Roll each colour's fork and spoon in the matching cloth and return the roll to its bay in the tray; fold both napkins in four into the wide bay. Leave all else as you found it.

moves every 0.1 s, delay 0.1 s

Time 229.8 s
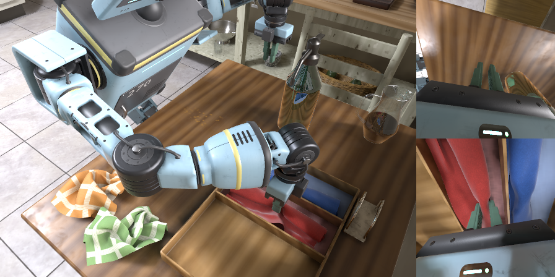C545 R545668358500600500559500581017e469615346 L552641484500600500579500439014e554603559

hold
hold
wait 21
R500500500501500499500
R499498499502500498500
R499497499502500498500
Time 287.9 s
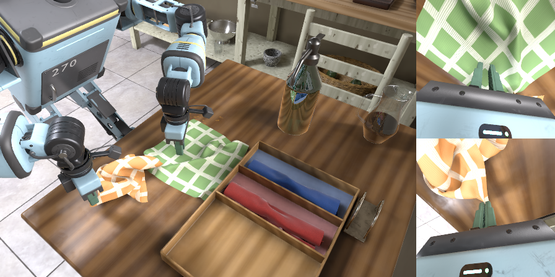C545 R429665359500600500562500422002e353607351 L479672407501600500488500401014e488608484

R493497491
R493499490
R493499490
R493499491
R495500492
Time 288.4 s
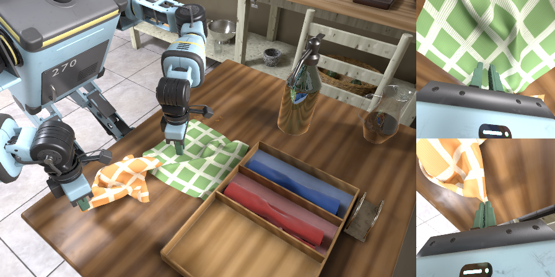C545 R425663354500600500562500422002e349607351 L479672407500600500488500401014e488608484

R496500494
R497500496
R498500497
hold
hold
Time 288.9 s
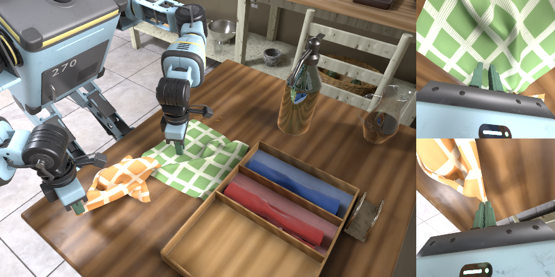C545 R423663352500600500562500422002e346607351 L479672407501600500488500401014e488608484

R501500500501500500500
hold
R500501500
R500501500
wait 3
R500500499
R499500498
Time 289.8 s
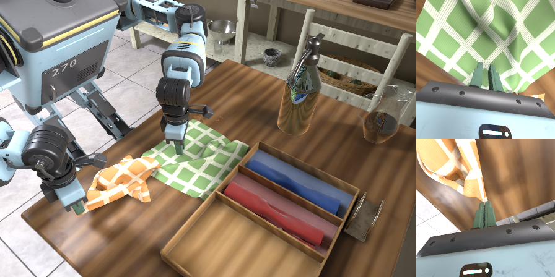C545 R423663352500600501562501422002e346607351 L479672407501600500488500401014e488608484

R498500498
R498500497
R497500496
R497500496
R497500496
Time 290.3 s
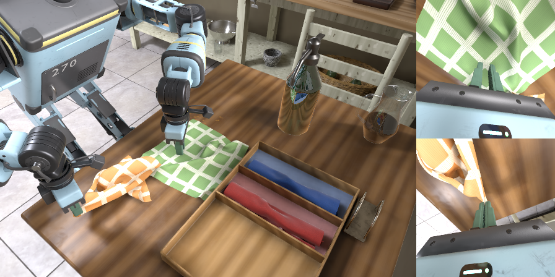C545 R422663351500600501562501422002e345607351 L479672407500600500488500401014e488608484

R496500495
R496500495
R497499495
R497499496
R496499496
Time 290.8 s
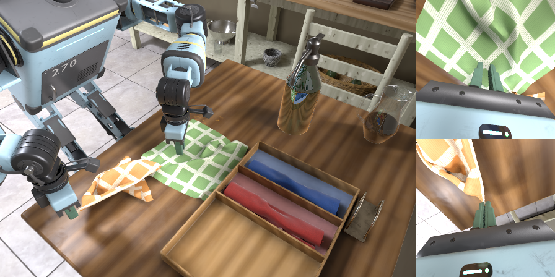C545 R420663348500600501562501422002e343607351 L479672407500600500488500401014e488608484

R496500495
R496500495
R496500495
R496499495
R496499494
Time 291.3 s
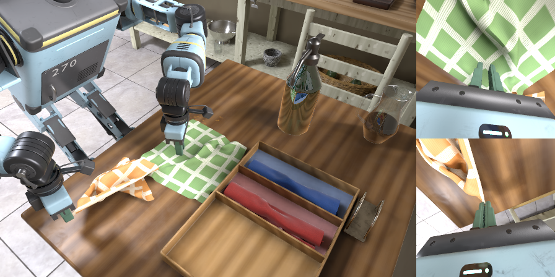C545 R418662346500600501562501422002e341607351 L479672407500600499488499401014e488608484

R496500494
R496500495
hold
R500500500500500500500 L500500500500500500500
hold
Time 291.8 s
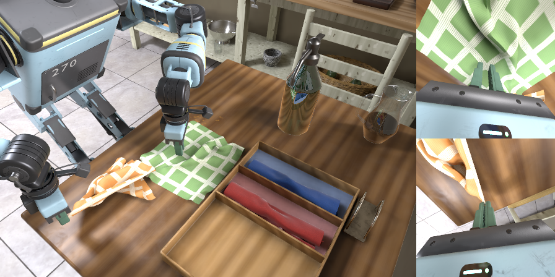C545 R417662345500600501562501422002e340608351 L479672407500600499488499401014e488608484

hold
R501500500
hold
hold
R500500500499501501500
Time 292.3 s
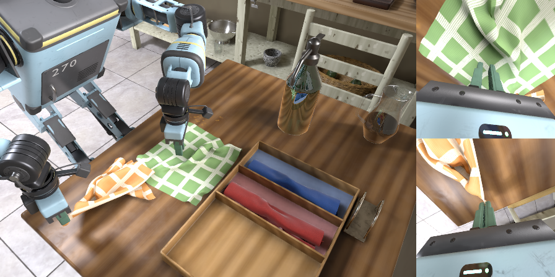C545 R417662345500600501562501422002e340608351 L479672407500600499488499401014e488608484

L500498499
R500500500500500500500 L499496499
L498495499
L497495497
L495496496
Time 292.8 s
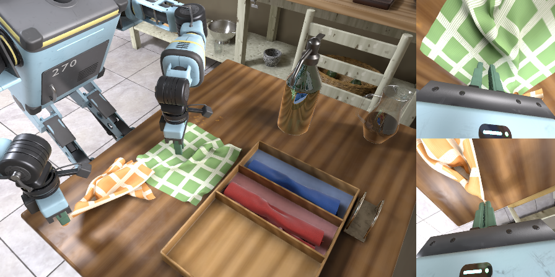C545 R417662345500600500562500421002e340608351 L479670406500600499488499401014e488608483

L493498495
L493500494
L492500493
L492500493
L492500493
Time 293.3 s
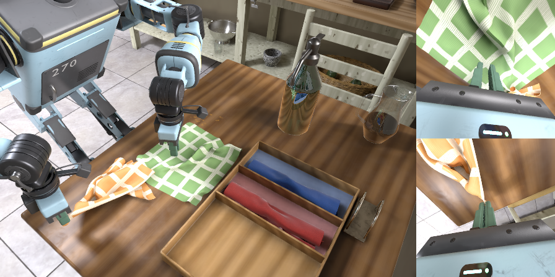C545 R417662345500600500562500421002e340608351 L475669403500600499488499401014e485607480

L491500493
L492501494
L494502495
L496503497
L499504499
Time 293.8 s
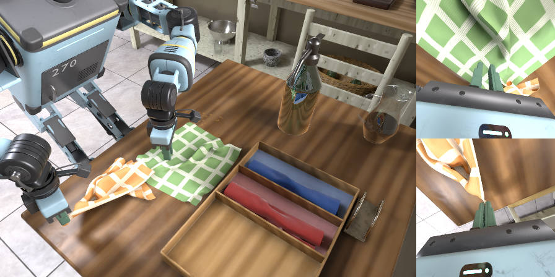C545 R417662345500600500562500421002e340608351 L471670400500600499488499401014e482608477

L500504500
hold
L500501500
hold
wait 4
L500503500
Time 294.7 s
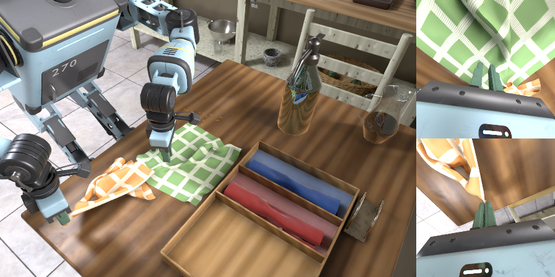C545 R417662345500600500562500421002e340608351 L470671400500600499488499401014e481609476

L500506500
L500507500
L500509500
L500510500
hold
L500511500
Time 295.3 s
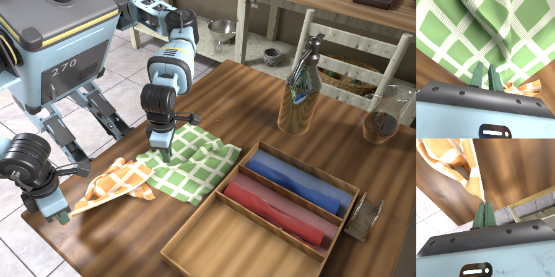C545 R417662345500600500562500421002e340607351 L470672400500600499488499401014e481609476

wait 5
R501499499
R500498499
R500497499
R500496498
R500494498
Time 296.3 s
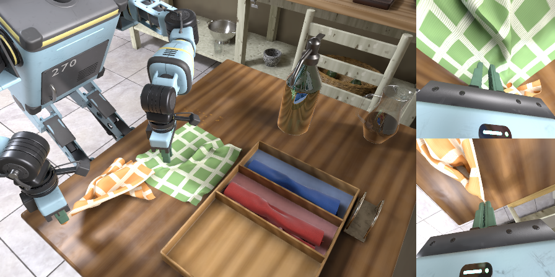C545 R417661345500600500562500421002e340607351 L470672400500600499488499401014e481609476

R499494498
R499494498
R500493498
R500493498
R500495499
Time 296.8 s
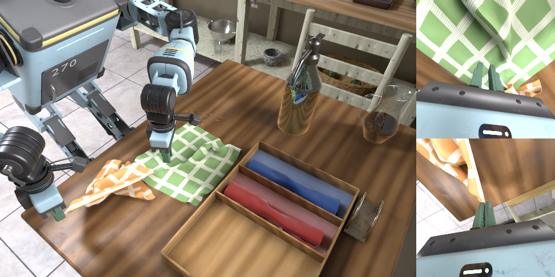C545 R416657344500600500562500421002e340606351 L470672400500600499488499401014e481609476

R499497499
R500498498
R500499498
hold
hold
hold
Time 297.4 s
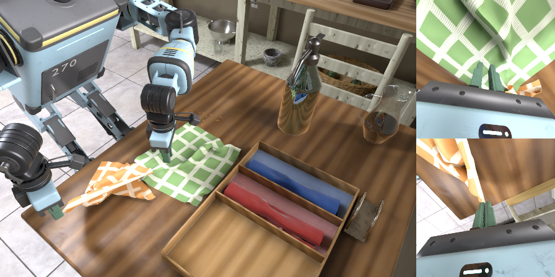C545 R416655344500600501562500421002e339606351 L470672400500600499488499401014e481609476

R500500499
R500499499
R500498498
R499497498
R499495498
R499493497 L500511500500500500497
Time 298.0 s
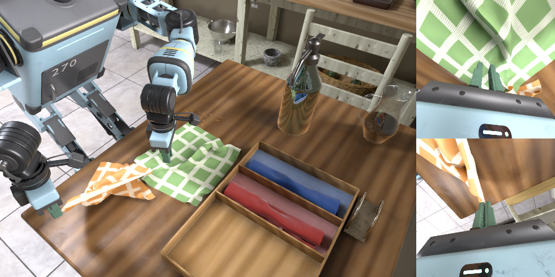C545 R416653344500600501562500421002e339605351 L470672400500600499488499401014e481609476

R498492497 L500511500500500500509
R498493497 L500511500500500500510
R498494497
R499495498 L501511503501500500490
R499496498
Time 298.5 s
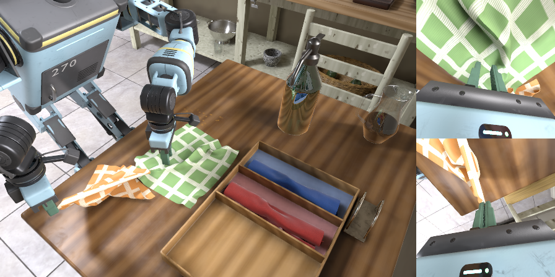C545 R415650343500600501562500421002e339604351 L470672399500600498488498401023e481609476

hold
R499499498 L501512501
hold
hold
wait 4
R499499498
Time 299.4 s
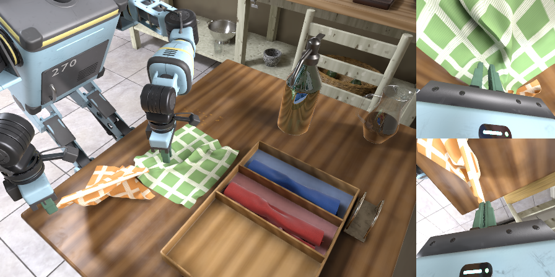C545 R415649344500600501562500421002e339604351 L470672399500600499488499401013e481609476

R499498497
R499496497
R498495496
R497494496
R497494496
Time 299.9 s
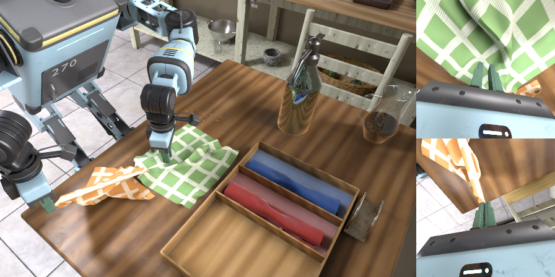C545 R415647343500600501562500422002e339604351 L470672399500600499488499401013e481609476

R497495496
R497496496
hold
R498498496
hold
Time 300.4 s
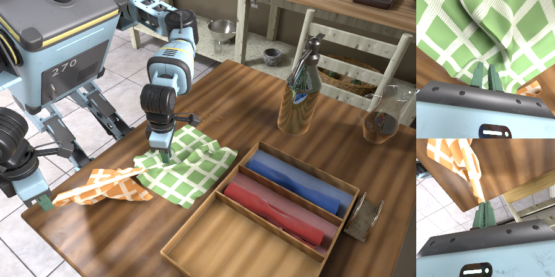C545 R414645343500600501562501422002e338603351 L470672399500600499488499401013e481609476

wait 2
R498499496
hold
R497497495
R496495494
R496494494
R495493494
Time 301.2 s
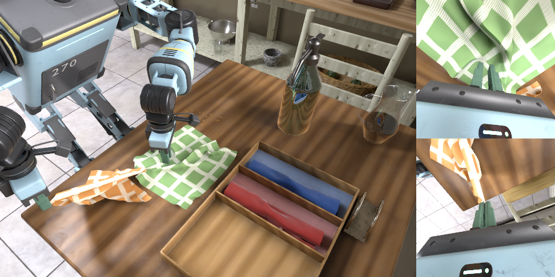C545 R414643343501600501562501422002e338603351 L470672399499600498487498401012e481609476

R495493494
R495494494
R496495494
hold
hold
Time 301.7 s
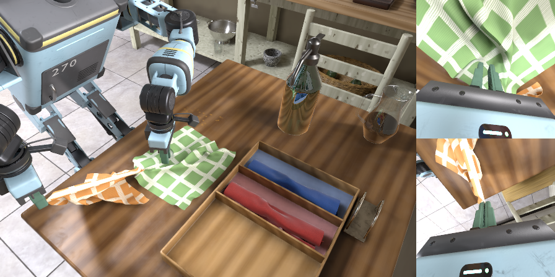C545 R413641342501600501562501422001e338602351 L469672398499600497487497401012e481609476

R496498495
hold
hold
hold
L505514505
L505515505
L505516505
L505517505
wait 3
R497498494
R496497493
R495495493
R494493492
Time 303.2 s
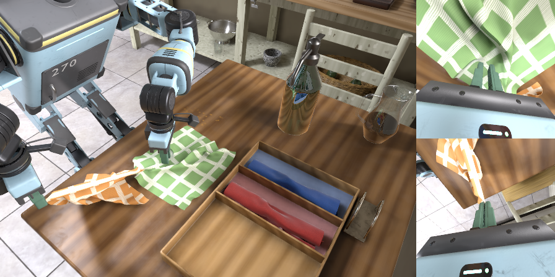C545 R413641342501600502562501422001e337602351 L469672398499600497487497401012e481610476

R494492491
R493493491
R493494491 L506517506503499498503
R493494492 L506517506503499498503
R494495492
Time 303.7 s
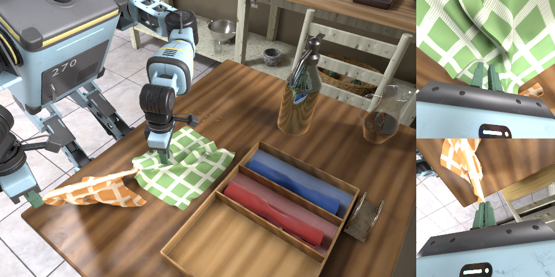C545 R412639341501600502563501422001e337602351 L469672398499600497487497401013e481610476

hold
hold
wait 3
R495495492
R493493491e497494501 Le501507502
R492492490
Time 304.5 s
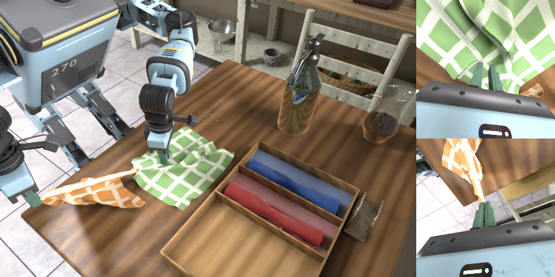C545 R411638341501600502563501422001e337601351 L469672398499600497488496401014e481610476

R492492491
R492493490
R493493490
hold
R494495492
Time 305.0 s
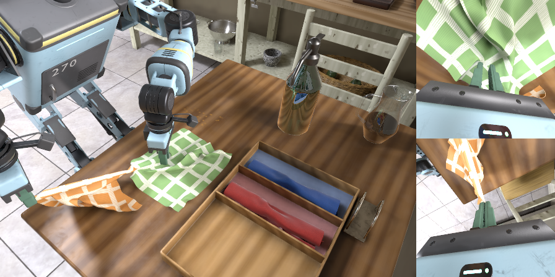C545 R410636340501600502563501422001e336600352 L468672398498600497488496401014e481610476

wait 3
R495497492
R495498493
R497499494
R498501495
R500504496
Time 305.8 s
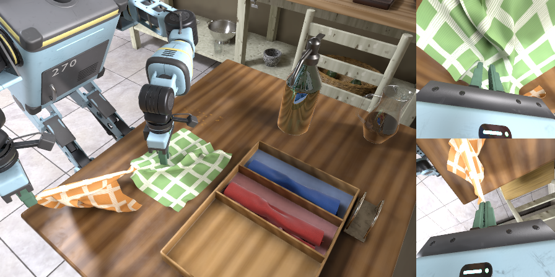C545 R410636340501600502563501422001e336600352 L468672398498600497488496401014e481610476

R502506498
R503508499
R504508500
R506509502
R507510503
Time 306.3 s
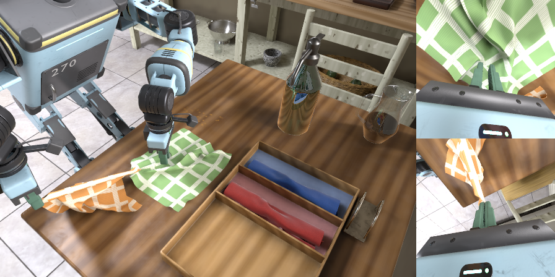C545 R412640341501600501562501422001e337601351 L469672398499600497488497401013e481610475

R507511503
R507510503
R508511504
R508511504
R508511504
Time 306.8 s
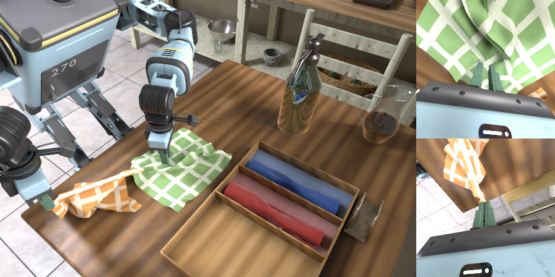C545 R415645344500600500562500421001e340603351 L469672399500600498488498401014e481609475

R508511504
R507512504
R506512503
R505512502e501499500
R504513501e501500500
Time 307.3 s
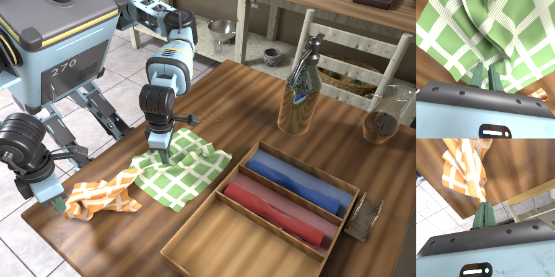C545 R418651346500600500562500421001e342605351 L469672399500600499488499401014e481609475

R504513500
R503514500
R503513500
R502513500
R503513500
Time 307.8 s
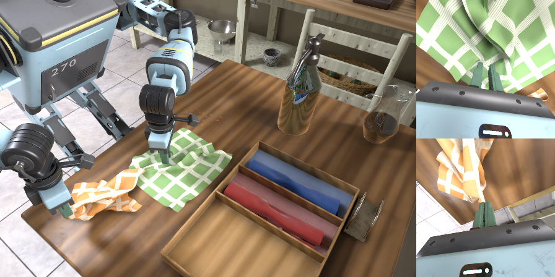C545 R420658347500600500562500421001e343606351 L469672399500600499488499401014e481609475

R503513500
R502511499
R502509499
R502506500
R501504500
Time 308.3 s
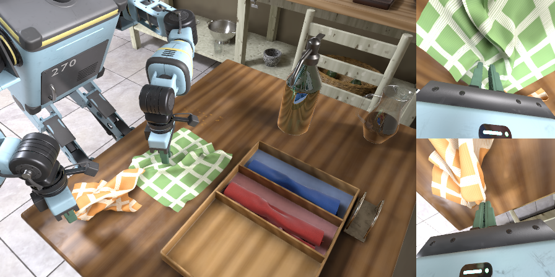C545 R420664347500600500562500421001e344609351 L469672399500600499488499401014e481609475

hold
hold
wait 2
R502501499
R503502499
hold
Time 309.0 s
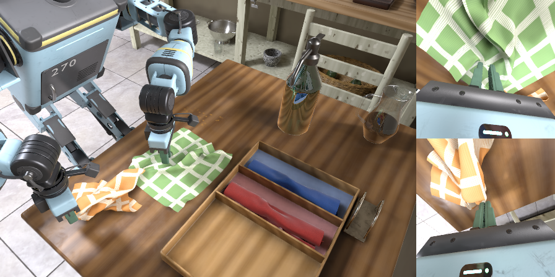C545 R420665347500600500562500421001e344609351 L469672399500600499488499401014e481609475

hold
hold
L504516504
L504515504
L504512504
L504508504
